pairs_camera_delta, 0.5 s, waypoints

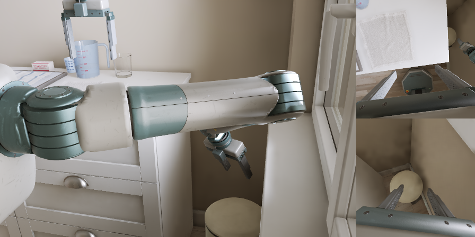R 205 179 1218, 41 64 65, 71 23 -67, 79. L -267 -200 1106, 4 91 40, 97 7 -25, 128. Camera 1292, -4 -91 -40

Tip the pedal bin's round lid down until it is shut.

R: position x=-3 y=-10 z=-15 rotation rx=-0.2 ry=+0.0 rz=+0.1 | L: position x=+0 y=+0 z=+0 rotation rx=+0.1 ry=+0.0 rz=-0.1
